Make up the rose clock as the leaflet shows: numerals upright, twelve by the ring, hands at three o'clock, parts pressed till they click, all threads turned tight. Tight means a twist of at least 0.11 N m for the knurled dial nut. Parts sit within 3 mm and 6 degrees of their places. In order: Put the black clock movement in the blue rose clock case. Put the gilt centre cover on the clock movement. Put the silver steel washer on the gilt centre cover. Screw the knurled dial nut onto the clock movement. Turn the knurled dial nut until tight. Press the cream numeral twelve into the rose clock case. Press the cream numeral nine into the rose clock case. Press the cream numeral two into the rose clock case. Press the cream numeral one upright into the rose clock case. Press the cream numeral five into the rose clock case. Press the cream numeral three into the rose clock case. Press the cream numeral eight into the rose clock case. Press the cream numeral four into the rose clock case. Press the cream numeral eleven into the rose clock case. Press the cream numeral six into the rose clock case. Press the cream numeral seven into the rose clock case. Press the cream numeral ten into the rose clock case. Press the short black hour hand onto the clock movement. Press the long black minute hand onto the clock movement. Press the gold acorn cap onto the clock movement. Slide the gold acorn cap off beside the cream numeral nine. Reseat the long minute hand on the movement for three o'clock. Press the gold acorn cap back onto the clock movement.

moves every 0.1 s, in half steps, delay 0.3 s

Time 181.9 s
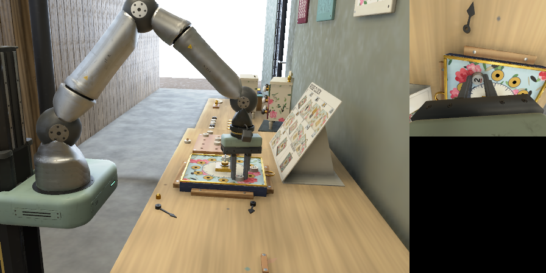C516 R525605506500600500401500486026e454490511

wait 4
R500496500500500500510
R500496498500500500508
hold
hold
R500494502
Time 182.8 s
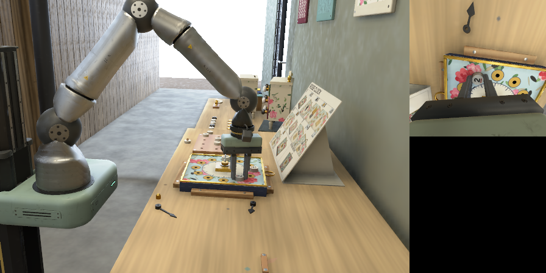C516 R525605506500600500401500486031e454490511

R500480502
R495460516504500500500
R485440541510500501500
R472436568518500503497
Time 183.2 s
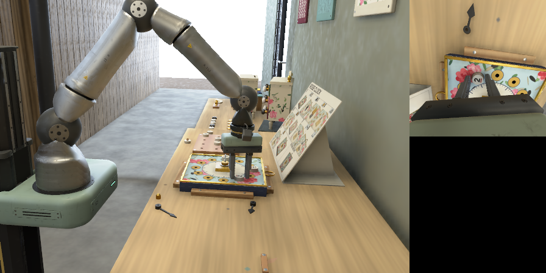C516 R525603506500600500401500486034e454490511

R464448589526500504500
R461462603530500505500
R459470607530500504500
R457476611530500504500
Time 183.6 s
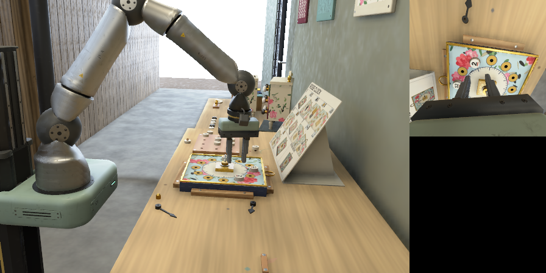C516 R522592514499600508401500486030e446485510

R454484613532500505500
R456490613532500505497
R459494611532500505500
R457498611532500505497
